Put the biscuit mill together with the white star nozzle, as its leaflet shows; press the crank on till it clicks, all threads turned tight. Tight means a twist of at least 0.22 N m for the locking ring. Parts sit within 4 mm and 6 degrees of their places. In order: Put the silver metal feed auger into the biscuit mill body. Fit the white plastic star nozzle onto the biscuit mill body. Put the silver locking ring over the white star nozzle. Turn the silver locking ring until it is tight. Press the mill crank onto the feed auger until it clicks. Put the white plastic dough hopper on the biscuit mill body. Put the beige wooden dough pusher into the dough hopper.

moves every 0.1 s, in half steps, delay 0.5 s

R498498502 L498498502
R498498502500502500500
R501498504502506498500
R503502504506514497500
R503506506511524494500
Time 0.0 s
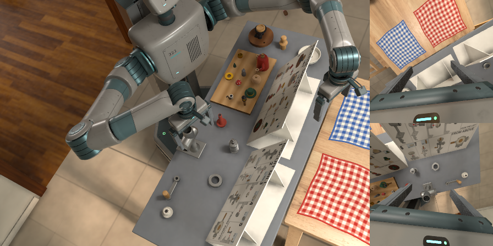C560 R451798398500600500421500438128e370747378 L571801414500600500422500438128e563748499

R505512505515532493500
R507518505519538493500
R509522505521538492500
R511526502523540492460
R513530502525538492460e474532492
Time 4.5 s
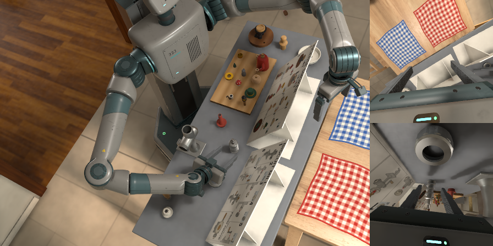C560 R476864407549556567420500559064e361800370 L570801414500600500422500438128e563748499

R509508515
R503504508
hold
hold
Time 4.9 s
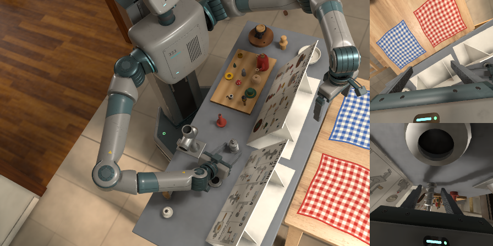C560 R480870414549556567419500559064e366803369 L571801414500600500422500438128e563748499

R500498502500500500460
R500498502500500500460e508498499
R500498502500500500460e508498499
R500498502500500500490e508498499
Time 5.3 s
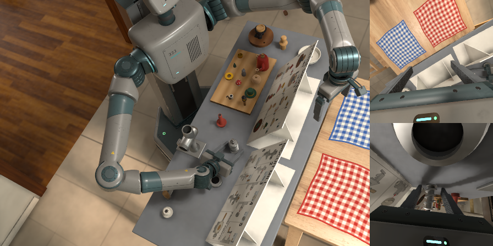C560 R482872416549556567420500559064e369805369 L571801414500600500422500438128e563748499

R500498502500500500490
R498498502500500500490
hold
hold
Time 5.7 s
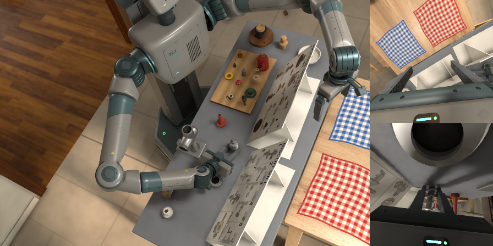C560 R482872416549556567420500559036e369805369 L571801414500600500422500438128e563748499

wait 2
R498492498
R495482495498500500500
R487468486496500503500
R478460477493498507500
R464458468487494517500
R451462462480490528500
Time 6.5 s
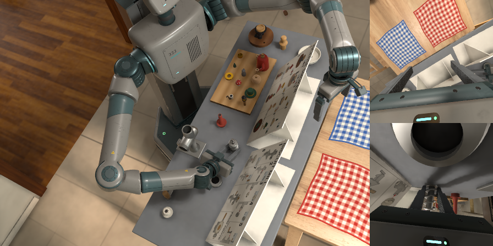C560 R482872416549556567420500559036e369804369 L571801414500600500422500438128e563748499

R440466456476488535500e512418498
R433470453472486537500e514416500
R427470452472486537500e519416503
R422468450472484537500e519424505
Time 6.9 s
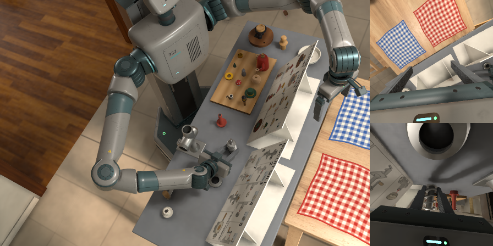C560 R480868413548558566420500559036e367800369 L571801414500600500422500438128e563748499

R414468446472484537500
R407468443472484537500
R396470441470482538500
R388470440470482536500e490448512
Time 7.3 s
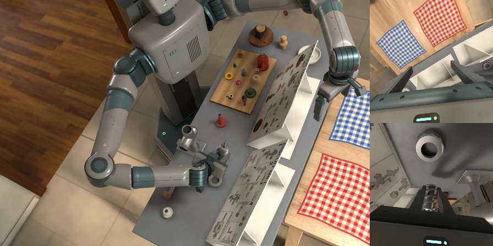C560 R469861405530575558416491554036e367787369 L571801414500600500422500438128e563748499

R387472442470480536500e486452513
R390474450469482534500e486458513
R402478460467480534500e498462511
R414480470467480534500e506462509
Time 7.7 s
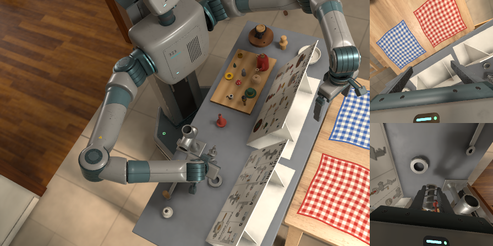C560 R454856395507588546415481549036e367775370 L571801414500600500422500438128e563749499

R428480480467482534500e521462506
R439482486467482532500e531462505
R450482494467482532500
R459484499467482532500
